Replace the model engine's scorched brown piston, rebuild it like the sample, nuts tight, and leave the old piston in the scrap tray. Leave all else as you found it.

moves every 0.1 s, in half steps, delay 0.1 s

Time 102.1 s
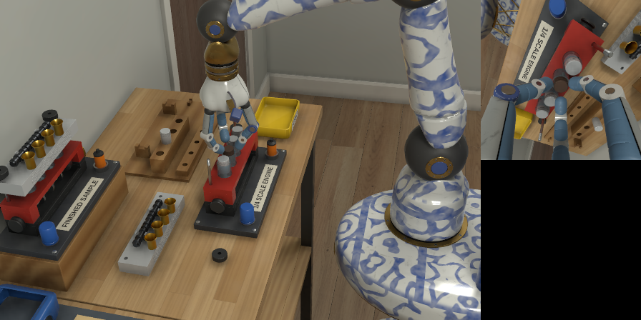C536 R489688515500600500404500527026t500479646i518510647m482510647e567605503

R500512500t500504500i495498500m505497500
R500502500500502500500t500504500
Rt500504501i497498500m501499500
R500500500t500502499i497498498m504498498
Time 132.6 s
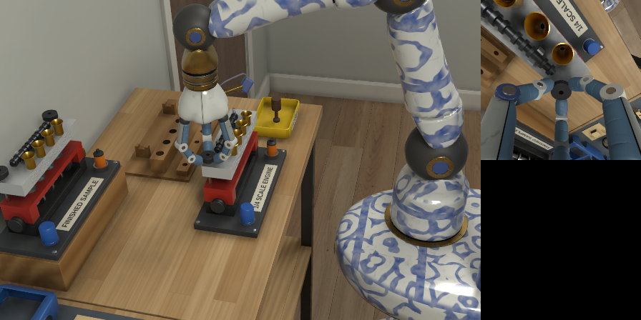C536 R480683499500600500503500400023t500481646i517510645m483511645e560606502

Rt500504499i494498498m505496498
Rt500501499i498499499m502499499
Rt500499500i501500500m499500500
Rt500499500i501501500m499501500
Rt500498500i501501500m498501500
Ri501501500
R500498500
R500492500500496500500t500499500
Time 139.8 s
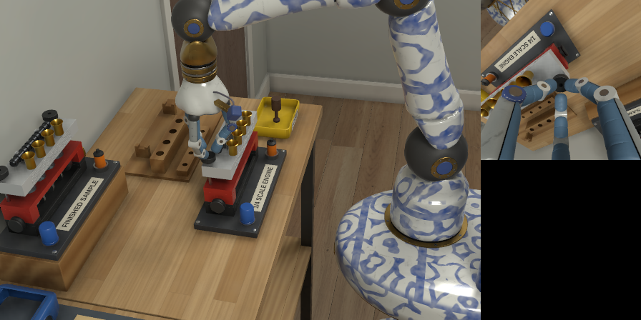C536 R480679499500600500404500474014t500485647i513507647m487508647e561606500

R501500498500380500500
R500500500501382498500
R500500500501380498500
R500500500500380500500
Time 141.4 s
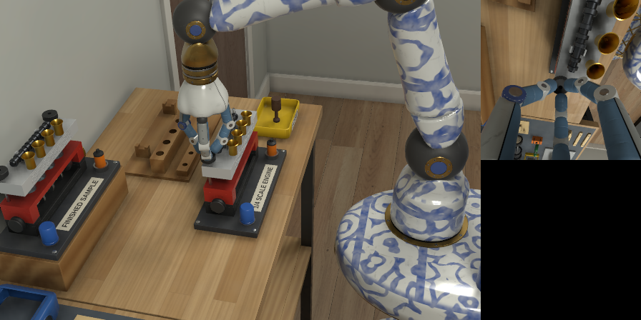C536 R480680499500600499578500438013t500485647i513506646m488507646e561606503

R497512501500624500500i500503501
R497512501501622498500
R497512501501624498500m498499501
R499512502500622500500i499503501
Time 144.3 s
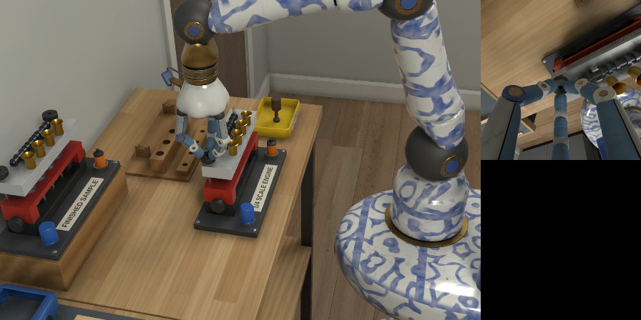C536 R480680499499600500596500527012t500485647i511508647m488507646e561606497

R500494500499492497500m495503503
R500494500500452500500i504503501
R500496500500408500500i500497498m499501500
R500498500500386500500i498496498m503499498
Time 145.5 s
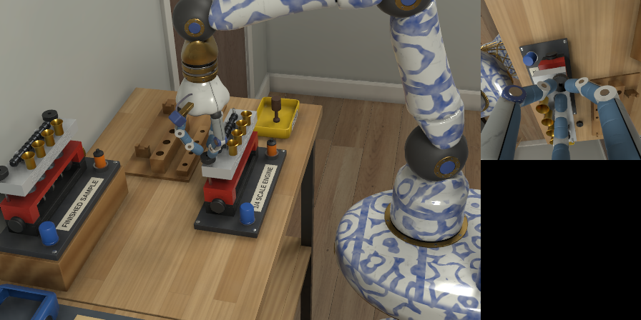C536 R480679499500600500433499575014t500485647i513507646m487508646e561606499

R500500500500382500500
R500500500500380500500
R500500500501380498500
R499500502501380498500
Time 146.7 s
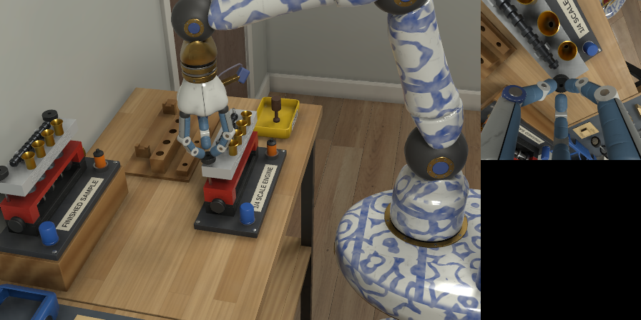C536 R480679499500600500526500403014t500485647i513507646m487508646e561606502

R500500500500380500500
R500500500500380500500
R500502500500390500500
R500510500500428500500
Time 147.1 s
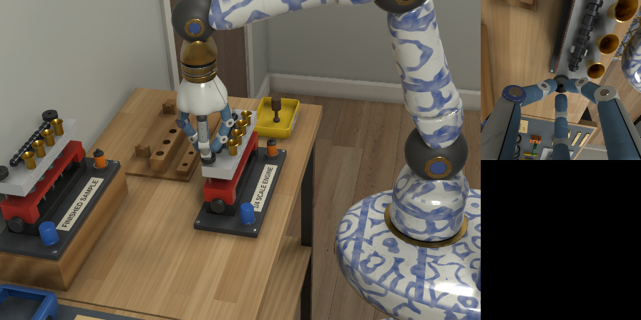C536 R480679499500600500591500458014t500485647i513507646m487508646e561606503

R500518500500482500500
R500514500500546500500
R499512502500594500500
R499512502500618500500
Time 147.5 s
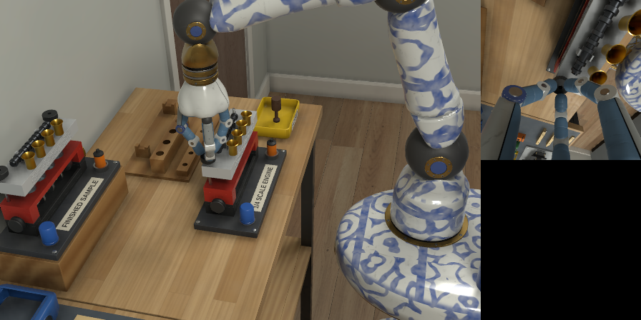C536 R480680499500600500590500456013t500485647i513506646m488508646e561606503

R500512500500622500500i500502502
R498512499500624500500m499499502
R497512501500622500500
R497512501500622500500i500503502
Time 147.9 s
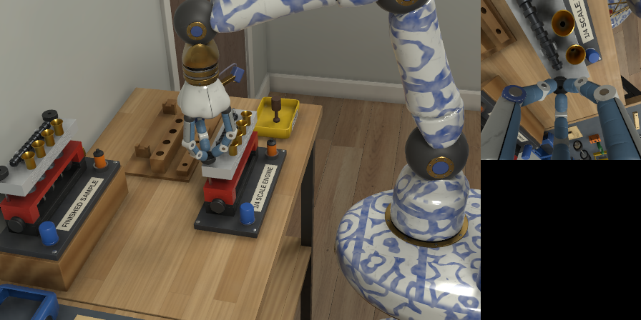C536 R480680499499600500523500403012t500485647i513505646m488507646e561606502

R499512502501624498500i500504502
R499512502501624498500m498500502
R499512502500622500500
R499512502500624500500i500505502m497499502
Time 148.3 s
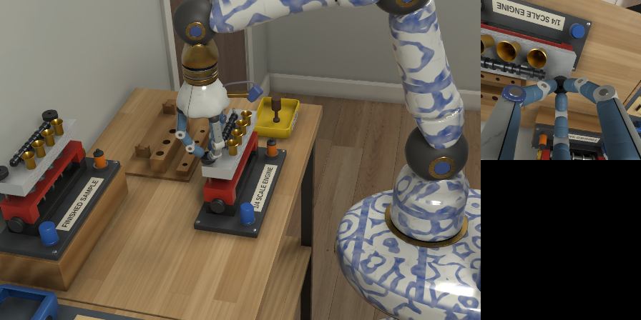C536 R480680499499600500439500421012t500485647i513506646m489507646e561606501

R499514502498622499500
R499514502499624497500
R499514502499622497500
R499514502501622498500i500505502m496500502
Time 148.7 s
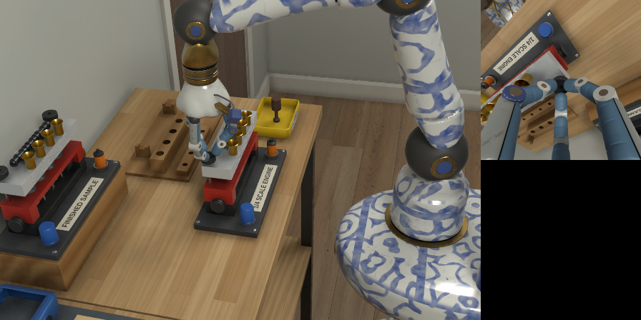C536 R480680499499600500400499498012t500485647i513506647m489507647e561606500

R501514503501622498500
R501514503498624499500i500506502
R501514503498624499500m495501502
R502514501501622498500
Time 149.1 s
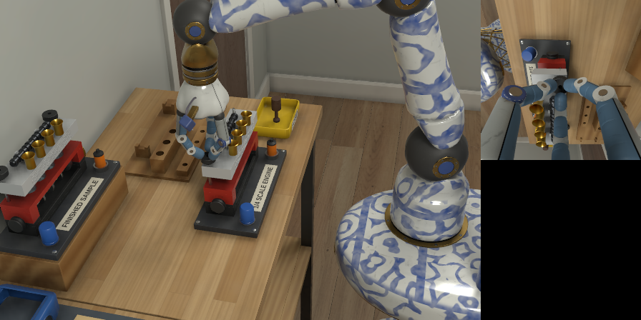C536 R480680499499600500436500577012t500485647i512506647m489506646e561606500

R500514500501622498500i500507502
R502514501498622499500m495502502
R502514501498624499500i501507502e498502487
R502512501499624497500m495502502
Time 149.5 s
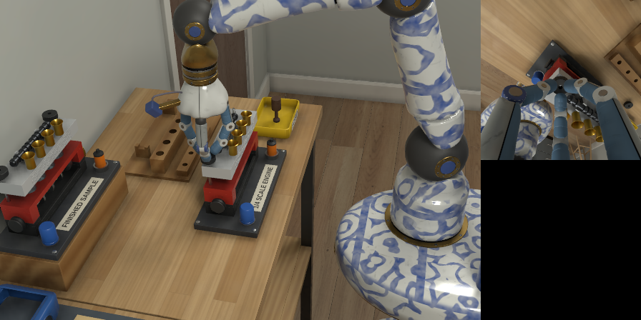C536 R480680499499600500520500598012t500485647i512506646m488506646e561606499

R502512501499620497500i502507502
R502512501500622500500m495502502
R502512501500614500500
R500512500498574499500i503507502
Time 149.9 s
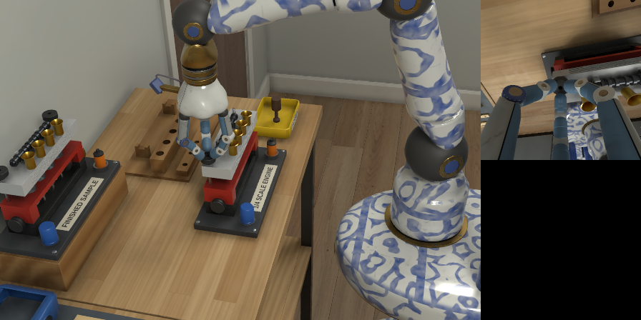C536 R480680499500600500588500547012t500485647i511507646m487507646e560607497

R501512498498528499500
hold
Ri504506503m495502503
R500510500501502498500
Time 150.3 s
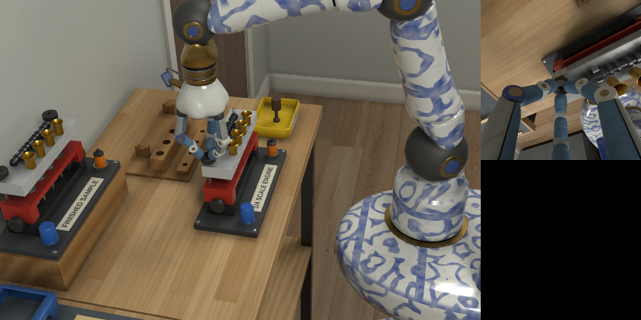C536 R480680499500600500596500527013t500485647i512508646m488507646e560607496

R500502500
R502492501500494500500
R503492499500452500500
R501494498500408500500i499497499m499501501
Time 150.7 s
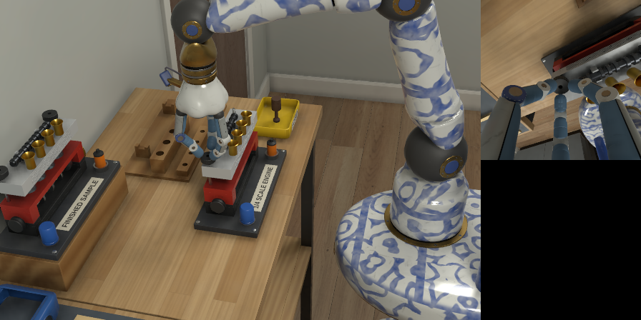C536 R480679499500600500594500533019t500485647i514513648m484508648e560607496

R498498499500384500500i498495498m503499499
R499500502500380500500i498495498m504498498
R502500501500380500500
R500500500500380500500
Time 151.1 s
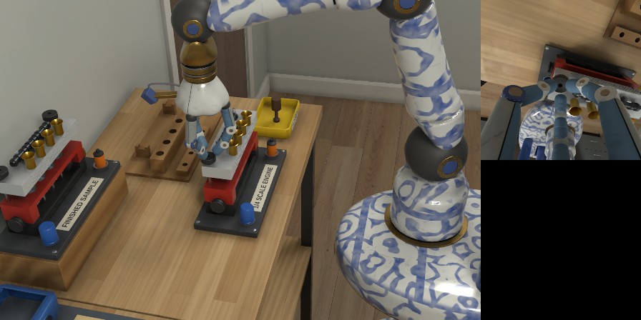C536 R480679499500600500539500592015t500485647i513508647m486508647e561607497

R500500500500380500500
R500500500500380500500
R500500500500380500500
R500500500501382498500
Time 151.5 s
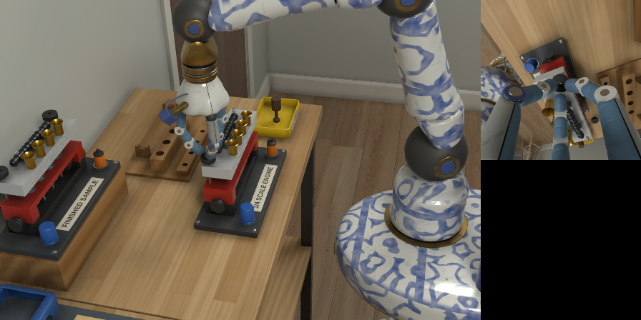C536 R480679499500600500452500588014t500485647i513508647m487507647e561606499

R500500500501380498500
R500500500500380500500
R500500500498380499500
R499500502501380498500
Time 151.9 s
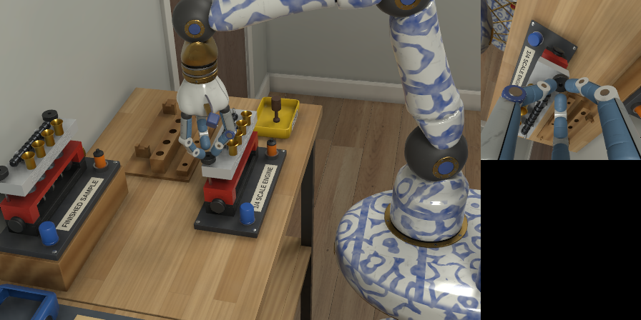C536 R480679499499600500402499518014t500485647i513508647m487507647e561606499

R499500502500380500500
R500500500500380500500
R502500501500382500500
R500500500500380500500
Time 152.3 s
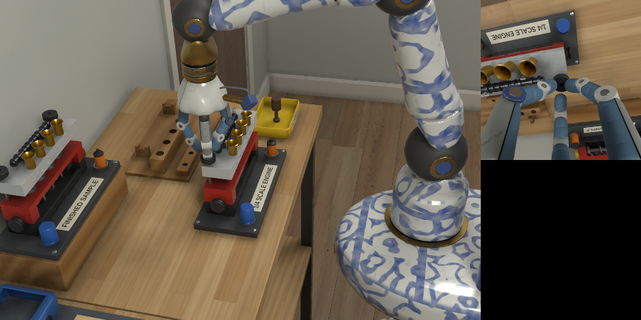C536 R480679499500600500424500435014t500485647i513508647m487507647e561606501

R501500498500380500500
R500500500501378498500
R500500500501380498500
R500500500500382500500
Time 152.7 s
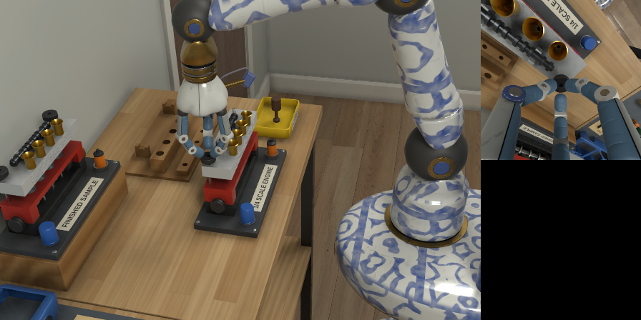C536 R480679499500600500504500400014t500485647i513508647m487507647e561606502

R500500500500382500500
R500500500500382500500
R500500500500380500500
R502500501500390500500
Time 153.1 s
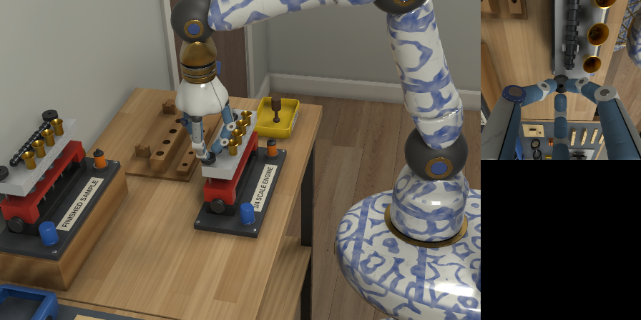C536 R480679499500600500580500440014t500485647i513508647m487507647e560607503

R502510501500430500500
R500518500500482500500
R500514500499546502500
R499512502500596500500
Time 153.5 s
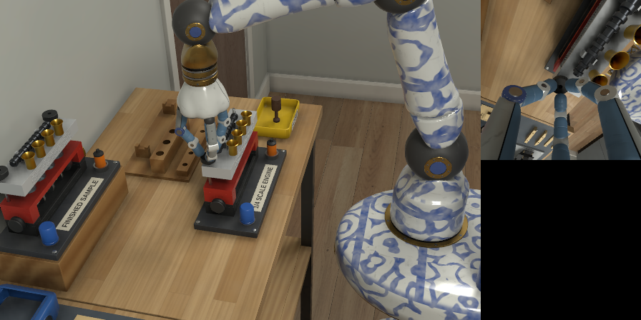C536 R480681499500600500596500473013t500485647i514507647m488507645e560607503

R498510504500618500500
R498510504501622498500i499500500m498501502
R499510502501624498500i498500500
R499510502500624500500
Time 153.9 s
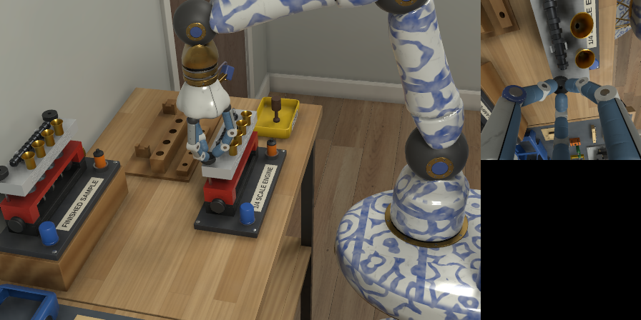C536 R480681499500600500544500410012t500486646i513507647m489507645e561606502

R499510502500622500500i498500500m497500503
R499510502501622498500
R499510502501622498500m496500503
R501512503501622498500
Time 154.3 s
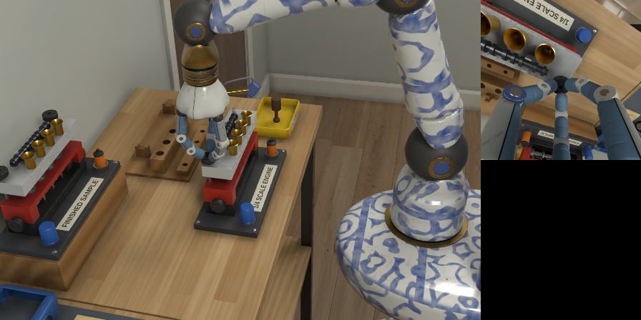C536 R480681499499600500458500409012t500486647i514507647m490507646e561606501

R501512503498624499500m495501503
R501512503498624499500i497500499m494501503
R501512503499624497500
R500512500499624497500
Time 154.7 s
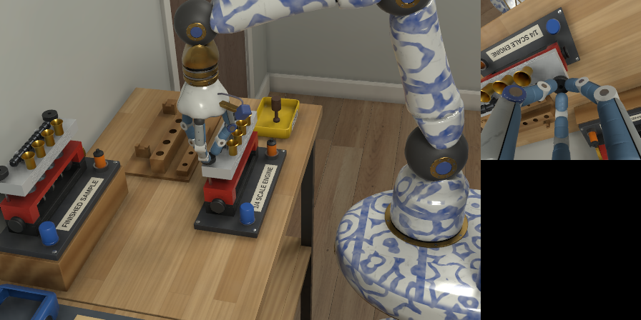C536 R480681499499600500403499476012t500486647i513507647m490507646e561606501

R500512500499624497500m493501504
R502512501498624499500
R502512501500622500500i497500499m492501504e498500487
R502512501498622499500
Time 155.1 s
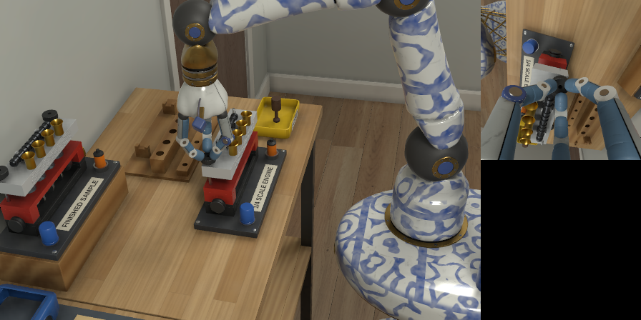C536 R480681499499600500421499561012t500485647i513507647m490507646e561606500

R500512500498622499500m491502504
R500512500498624499500m490502505
R501510498500622500500
R501512498500622500500m490503505
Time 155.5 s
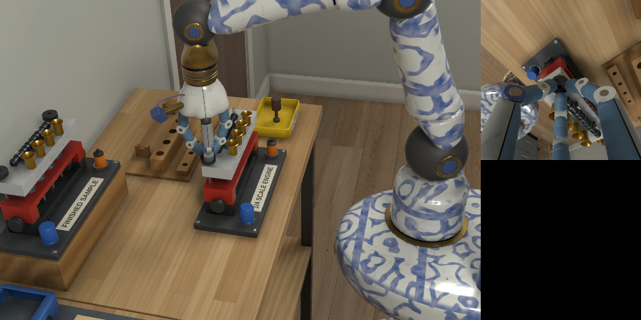C536 R480681500500600500497500600012t500485647i512508647m489506646e560606498

R499512497500624500500i498499499m489503505
R499512497498622499500m489504505
R498512499499624502500
R498512499500616500500m488504505
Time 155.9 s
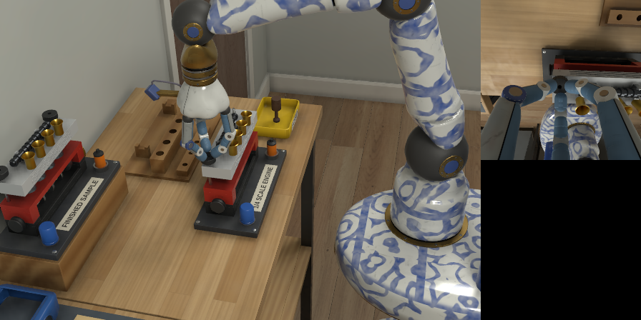C536 R480681500500600500576500565012t500485647i512508646m489506646e560607497

R498512499500574500500i499498499
R498512499500528500500
hold
Ri500499500m488504505
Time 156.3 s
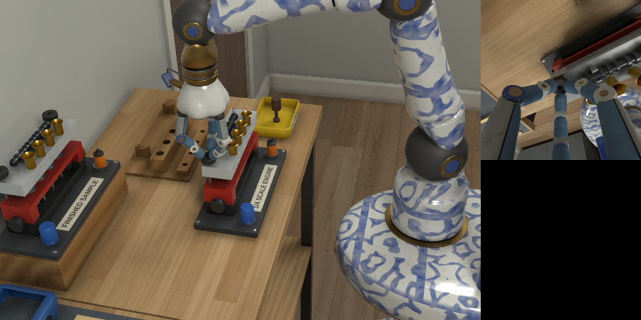C536 R480681500500600499596500527012t500485647i511507646m488506646e560607496

R498510499
R499496497502500501500m488505506
R500482500502496501500t500497500i503501500m485506505
R501470514500480500500t500492500i508505500m484508502
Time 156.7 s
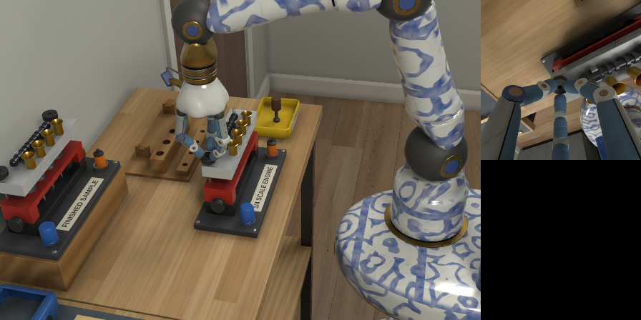C536 R480680499500600500596500528017t500485647i512507646m481509650e560607496

R505464537500460500500t500487500i512507500m494505497
R513476566500444500500t500490500m500502496
R517488591500434500500m503500497
R518500602500430500500
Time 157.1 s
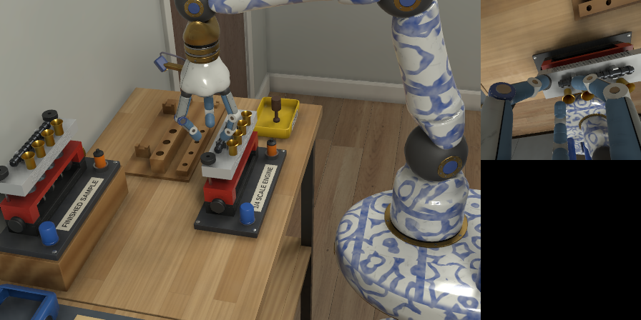C536 R482674510500600500582500557039t500473647i522513646m474514647e562606499

R519506605500428500500
R519510605500426500500
R519514605500424500500
R518520602502420501500
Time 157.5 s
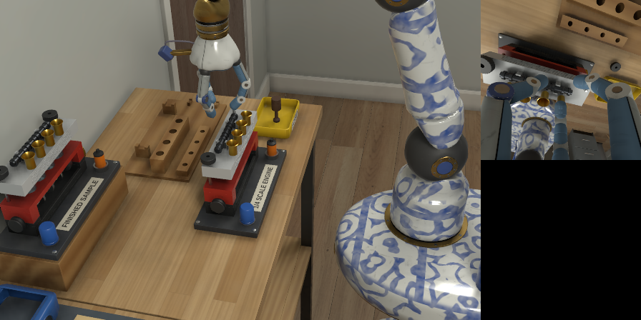C536 R485675532500600499541501591040t500472647i524514646m475514647e561606503

R519524601502418501500
R518534598503414499500
R515546594503410499500
R514558584500408500500
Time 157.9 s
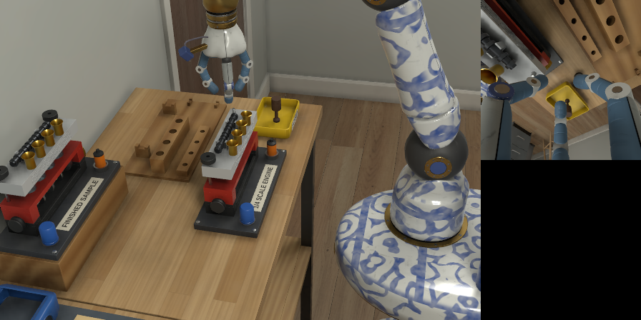C536 R489682554500600500480500598040t500472647i524514646m475514647e557608509

R514570576500406500500
R512580558502410501500
R507586538502418501500
R503570520502440501500
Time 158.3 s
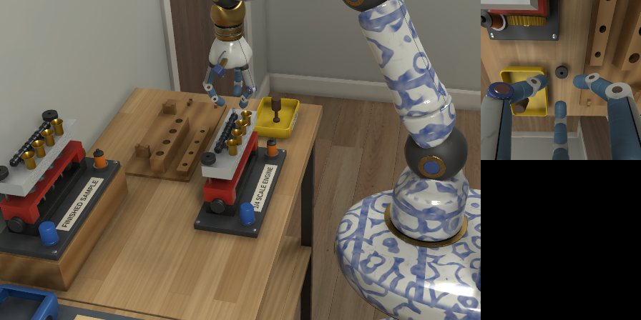C536 R491697569500600500424500565040t500472647i524514646m475514647e551612517

R502548510502462501500
R502522501500482500500
hold
hold
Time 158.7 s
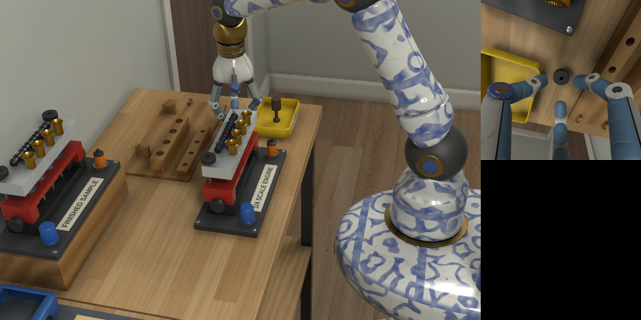C536 R491706571500600500410500544040t500472647i524514646m475514647e548614521

hold
R500500500
hold
R500502500502510501500
R500506500502528501500
R500510500500552500500
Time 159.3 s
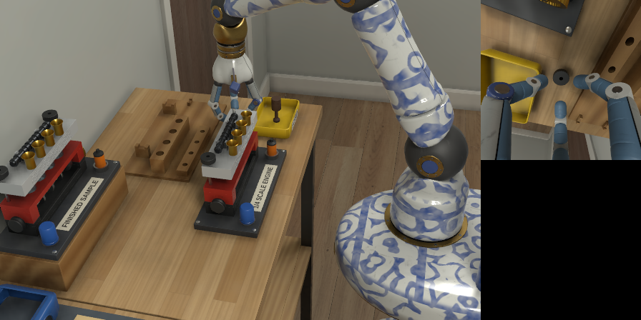C536 R491707571500600500412500547040t500472647i524514646m475514647e548614520

R500516500500576500500
R500520500500580500500
R500524500500564500500
R500528500500540500500
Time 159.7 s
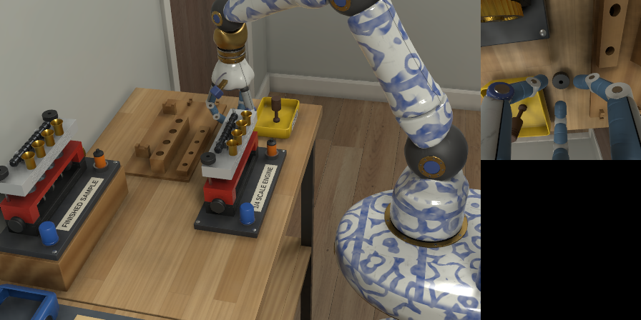C536 R491710571500600500444500583040t500472647i524514646m475514647e546615519

R500526500500518500500
R501520498t500506500i496498500m505497500
R500510500500498500500t500511500i491495500m510495500
Rt500503499i497498499m504498499
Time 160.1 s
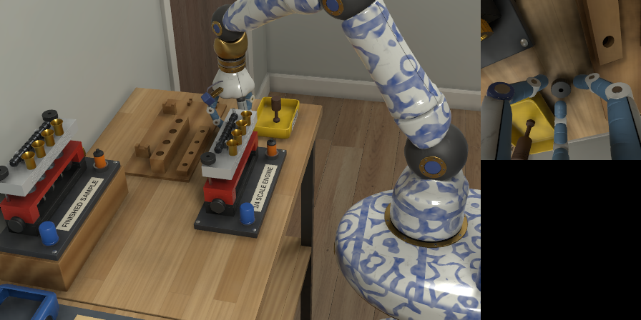C536 R491715571500600500460500592038t500473647i523514646m476513647e543616519

R500498500500500500500t500501500i500499500m502499500
Rt500501500i500499500m501499500
Rt500506499i495497499m506497498
R500500500t500508497i490495496m510494496
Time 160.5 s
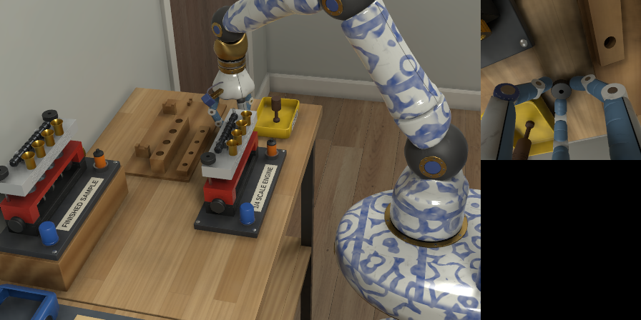C536 R491715571500600500460500592028t500479647i520511646m481511647e543616519

Rt500501500i499500500m501499500
Rt500503499i496498498m505497498
R500492500t500506497i492495496m509495495
R500480500500498500500t500507497m510495495
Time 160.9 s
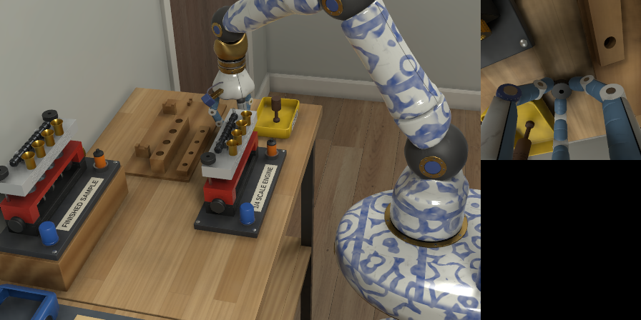C536 R491715571500600500460500592024t500481647i518510646m483510647e543616519

R500468500500482500500
R500460500500458500500
R501452498500434500500m508495496
R501440494500412500500
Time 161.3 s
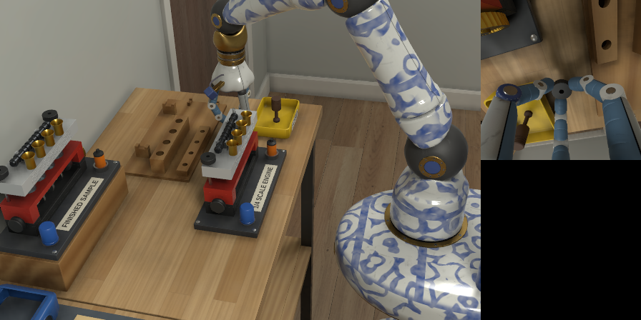C536 R491709570500600500446500584023t500481646i518510646m484510646e546615519

R500432491500398500500
R499432488500392500500
R500438484500392500500
R500442479501390498500
